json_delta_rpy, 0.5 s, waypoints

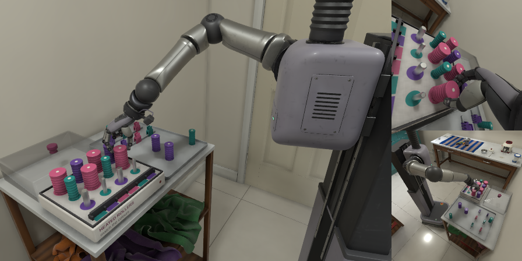R 560 -59 118, 2 -2 -100, 92 38 1, 34, tips 12 16 104, 20 63 105, 5 62 105, -8 35 47. Base. Camera 201 563 521, 17 -88 -45, -98 -19 1

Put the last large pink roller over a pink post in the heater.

{"arm": {"position": {"x": -0.4, "y": 0.5, "z": -3.8}, "rotation": {"roll": 0.0, "pitch": -0.1, "yaw": 0.0}, "grip": 0.55, "thumb": {"thumb_x": -0.2, "thumb_y": -4.8, "thumb_z": 0.3}, "index": {"index_x": 0.2, "index_y": 4.1, "index_z": 0.2}, "middle": {"middle_x": 0.1, "middle_y": 5.2, "middle_z": 0.3}, "ring": {"ring_x": 0.0, "ring_y": -1.0, "ring_z": 4.0}}, "base": {"forward": -0.1, "left": 0.1, "turn_left": 0.0}}
